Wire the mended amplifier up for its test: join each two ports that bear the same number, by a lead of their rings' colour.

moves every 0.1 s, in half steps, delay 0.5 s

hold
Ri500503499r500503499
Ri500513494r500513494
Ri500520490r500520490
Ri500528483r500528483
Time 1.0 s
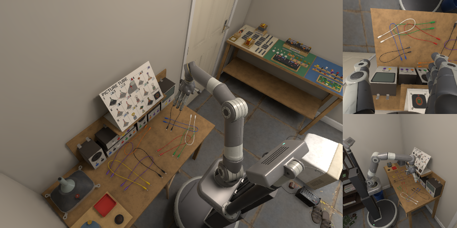C554 R546774487500600500436500423152t500408676i530590678m500590678r470590678e591690400

Ri500521485r500521485
Ri500511491r500511491
Ri500505496r500505496
hold
Rt500501500i500507494m500499500r500507494
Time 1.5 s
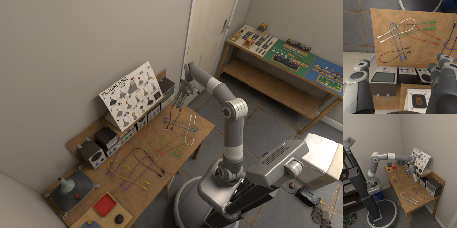C554 R546774487500600500436500423152t500408676i530602673m500590678r470602673e591690400

R500498500t500509500m500491500
R500494500t500512500m500488500
R500492500t500511499m500489499
R500496500t500509499m500490499
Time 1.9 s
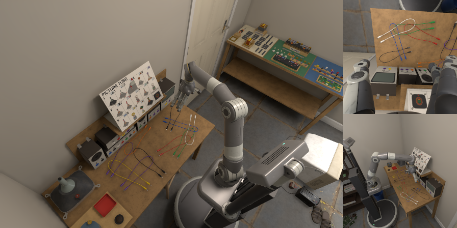C554 R546774487500600500436500423152t500407676i530619662m500590678r470619662e591690400

Rt500507500m500489500
Rt500507500m500488500
Rt500507500m500488500
Rt500507500m500488500
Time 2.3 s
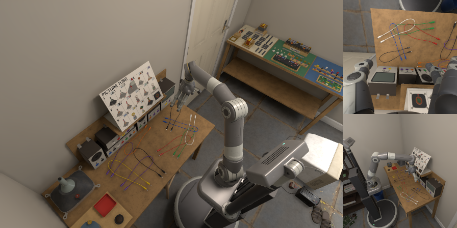C554 R546774487500600500436500423139t500417677i530624657m500580679r470624657e591690400

Rt500508500m500488500
R500498500t500508499m500488500
Rt500509500m500488498e500510497
Rt500509500m500488492e500518497
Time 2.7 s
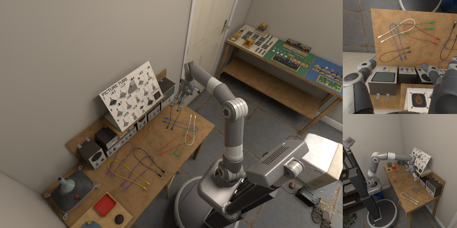C554 R546773487500600500436500423120t500425676i530625657m500568678r470625657e591690400

Rt500510500m500488487e500522497
Rt500510500m500488485e500522497
Rt500510500m500489490e500526497
Rt500509498m500490495e500528497
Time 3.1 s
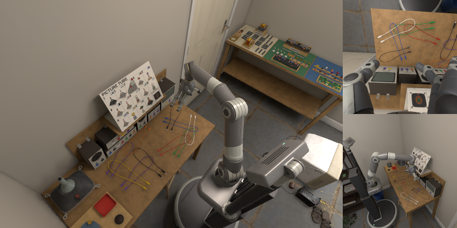C554 R546773487500600500436500423093t500434676i530625657m500551678r470625657e591690400

Rt500512490m500491498e500532497
Rt500512486e500536500
Rt500511485m500495500e500540500
R500498500t500511489m500495500e497542500
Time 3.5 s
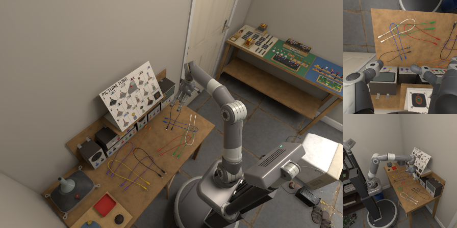C554 R546773487500600500436500423069t500443676i530625657m500536665r470625657e591694399

Rt500508494e497542500
Rt500507499m500498500e497542503
Rt500505501e498542504
Rt500506501e497542506
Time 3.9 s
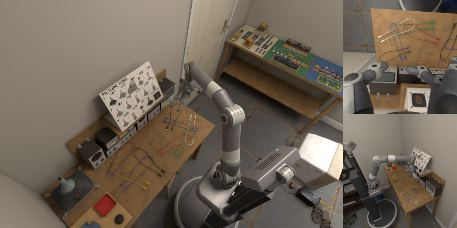C554 R546773487500600500436500423042t500460666i530625657m500525660r470625657e591701399

Rt500503500m500497499e496542504
Rt500506498i500497502m500490496r500497502e494544505
Rt500501500i500500499m500499500r500500499e495546507
Rt500505498i500499501m500495498r500499501e495546510
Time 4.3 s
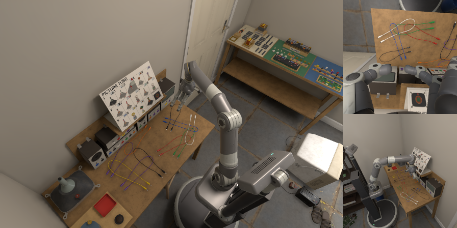C554 R546773487500600500436500423028t500470657i530625657m500521660r470625657e591710399

R500502500t500502501i500502498m500506502r500502498e494546511
Ri500501499r500501499e491548511
Rt500500501m500505502e491550511
Ri500505496r500505496e492544512
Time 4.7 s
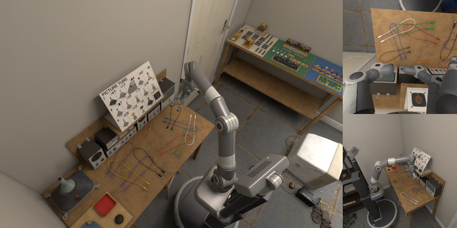C554 R546773487500600500436500423017t500475657i530623659m500516658r470623659e590720400

Ri500505496r500505496e494536511
R500502500e493528510
Ri500502498r500502498e494524508
hold
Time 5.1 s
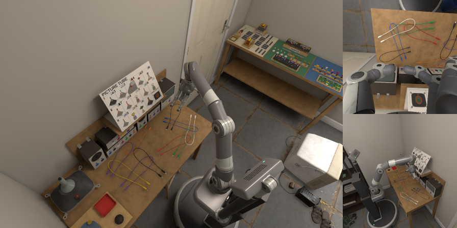C554 R546773487500600500436500423018t500477658i530622659m500519659r470622659e589730402

Re497512506
R500502500
hold
hold
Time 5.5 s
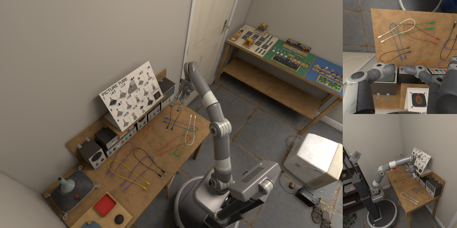C554 R546773487500600500436500423020t500477658i530624657m500521660r470624657e587738404

hold
hold
R499504496500508500500t500498500m500502500
R496510493497518500500
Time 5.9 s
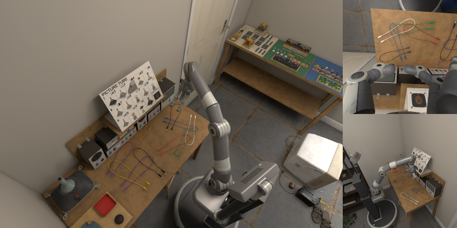C554 R546773487500600500436500423020t500477658i530625657m500521660r470625657e587741405

R492516486496532498500
R490524480494546497500
R485528475493556498500
R481532474492560500500
R481534477490562498500
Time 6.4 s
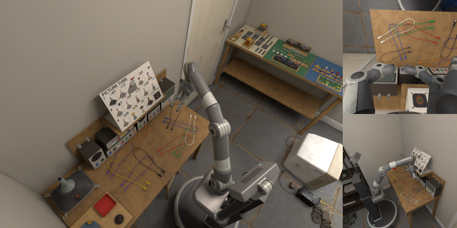C554 R546774486500600500433500426022t500476658i530625657m500521660r470625657e587741404

R478534476490562501500
R477534478491562502500
R480532478490562504500
R475532479490562504500
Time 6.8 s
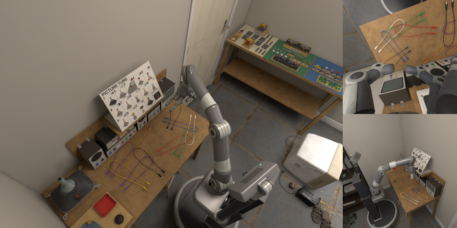C554 R543779481500600495411498455024t500475658i530625657m500522660r470625657e586739402

R474536480491562505500
R473536479493562507500
R475534479493562507500
R472534482494562508500
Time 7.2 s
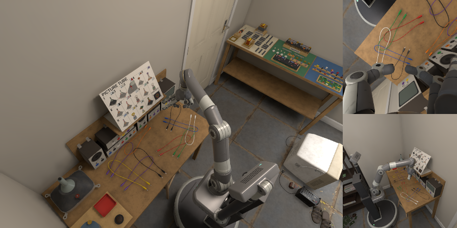C554 R538787476496599488400496502024t500475658i530625657m500522660r470625657e586738399

R471536483494562511500
R470534482494562511500
R470536482495562510500
R467536482498562510500
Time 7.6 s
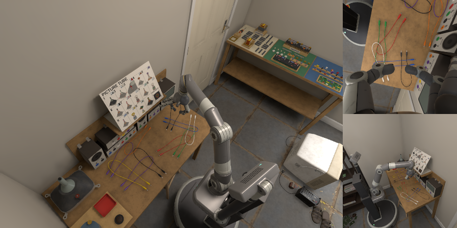C554 R533794472487598485410495543024t500475658i530625657m500522660r470625657e587736395

R467536482500562511500
R465536483501560513500
R464536484501560513500
R464536484504560513500
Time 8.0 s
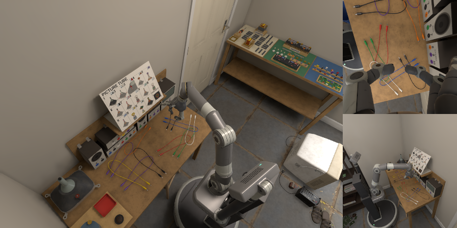C554 R525803468473596490445493583024t500475658i530625657m500522660r470625657e589733388

R462536486504560513500
R464534487505554512500
R465532489505548509500
R468528489507546507500
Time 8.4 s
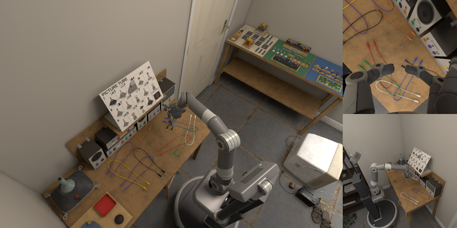C554 R517811464464593504490492599024t500475658i530625657m500522660r470625657e592730379

R469526490507542507500
R468526492507540507500e479504489
R469526493505540506500e468504489
R465528491507544507500e459506488
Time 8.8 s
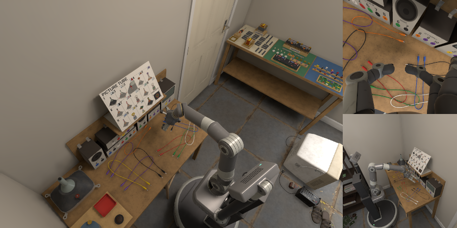C554 R509819462462590522533491594024t500475658i530625657m500522660r470625657e594728372

R464530493508546506500e451508488
R465530494510544505500
R466528496510542505500
R465530497510544505500
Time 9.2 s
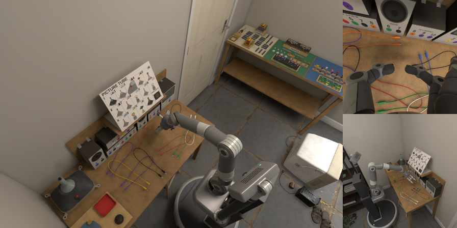C554 R503825460466587537560490579024t500475658i530625657m500522660r470625657e592728369

R459532497510546505500
R455536498511550503500
R452540501514554501500
R450546505514552501500
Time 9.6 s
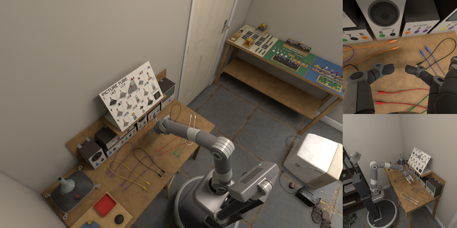C554 R496831459477583551583489555024t500475658i530625657m500522660r470625657e582730367

R453546508514548501500
R468538513511536500500
R480532513507522499500
R494518511503510500500
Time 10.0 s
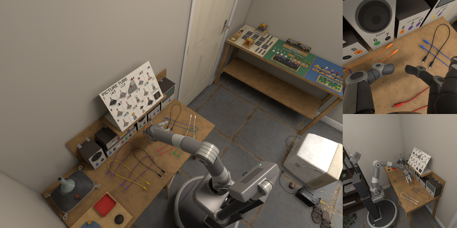C554 R487838459496578562597489521024t500475658i530625657m500523660r470625657e563737363

hold
hold
R500498500
hold
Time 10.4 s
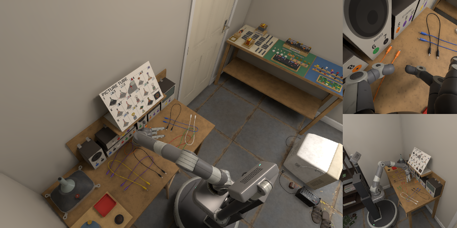C554 R479847460517573567599488488024t500475658i530625657m500522660r470625657e539753360

hold
R501504504
R502510511
R503518521
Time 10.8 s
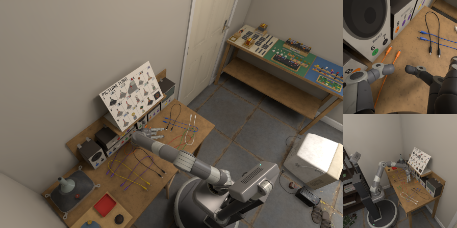C554 R478849461518572567598489485024t500475658i530625657m500522660r470625657e536756360

R504526529
R506534536500498500500
R505538538
R506536536
R506530530
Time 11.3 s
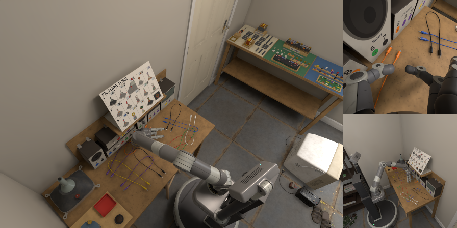C554 R478850463518572567598489486024t500475658i530625657m500522660r470625657e535757361

R505520523
R502512514
hold
R501500501
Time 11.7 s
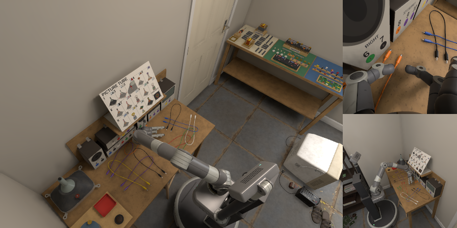C554 R480857470518572567598488486024t500475658i530625657m500522660r470625657e532761365

hold
hold
R500500500
R500504500
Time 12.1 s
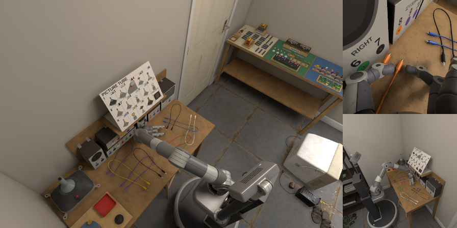C554 R480862475518572567598488486024t500475658i530625657m500522660r470625657e530764369

R500508500
R500508500
R500508500
R500510500
R500500500500500500500
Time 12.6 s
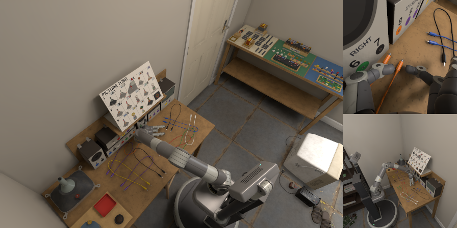C554 R480862475517572567598489487024t500475658i530625657m500522660r470625657e530764369

hold
hold
hold
hold
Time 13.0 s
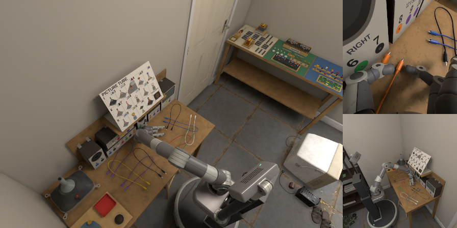C554 R480863475517572567598489487024t500475658i530625657m500522660r470625657e529765369

hold
hold
R499494499499500499500
R500490497
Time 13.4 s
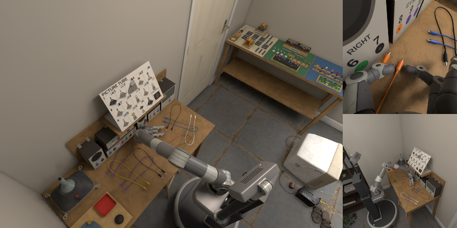C554 R480863475517572567599489487024t500475658i530625657m500522660r470625657e530764368

R500486497500498497500
R499486496
hold
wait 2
R500500494
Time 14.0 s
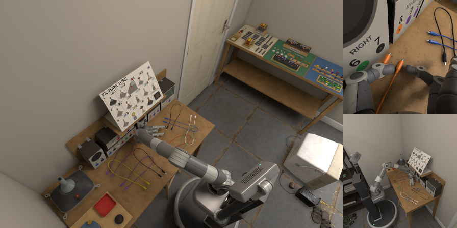C554 R480862475517572567598489487024t500475658i530625657m500522660r470625657e530764368

R499500484
R497502473
R496506463
R495506459
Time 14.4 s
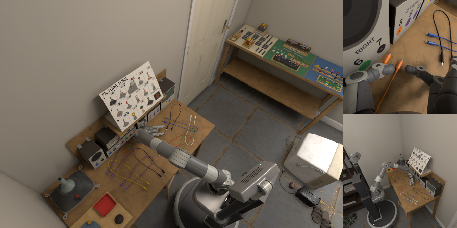C554 R480860475518572567598488488024t500475658i530625657m500522660r470625657e530763368

R495506459
R494504470
R498502483
R500502492
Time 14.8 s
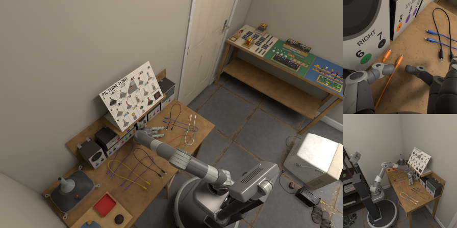C554 R480861470517572567598488488024t500475658i530625657m500522660r470625657e531763366

hold
hold
hold
hold
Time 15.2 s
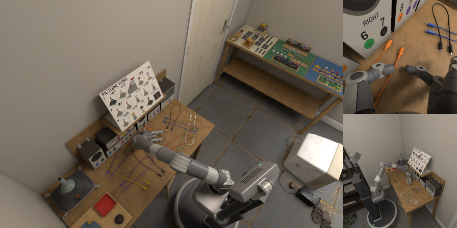C554 R479862463517572567598488488024t500475658i530625657m500522660r470625657e531762361

R500504500
R500508500
R500510500
R500508500
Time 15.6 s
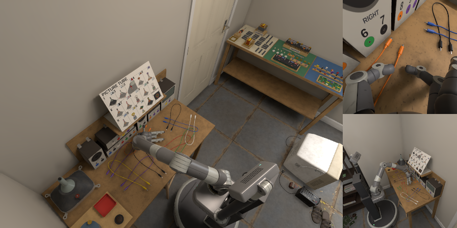C554 R479862462518572567598488488024t500475658i530625657m500522660r470625657e531762360

R500500500
hold
hold
hold
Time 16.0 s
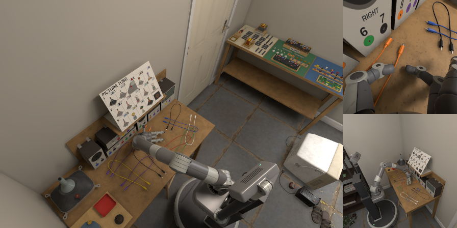C554 R479863462518572567598488487024t500475658i530625657m500522660r470625657e531762360

hold
hold
R501500504
R502498509500502500500
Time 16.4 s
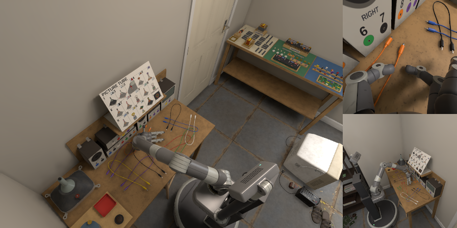C554 R479863462518572567598488487024t500475658i530625657m500522660r470625657e530762360

R503498519
R503498524
R504500529500500503500
R504498531
R506498533
R506500530
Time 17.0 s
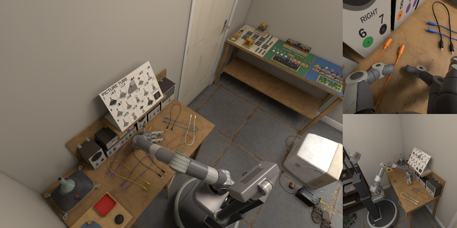C554 R479863463518572567598488487024t500475658i530625657m500522660r470625657e530763361

R504502529
R502504523
R502506514
R501508504
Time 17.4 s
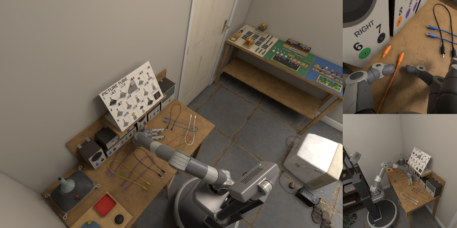C554 R480863470517572567598489487024t500475658i530625657m500522660r470625657e530763364

hold
hold
Rt500504501m500496500
Rt500505501m500495500
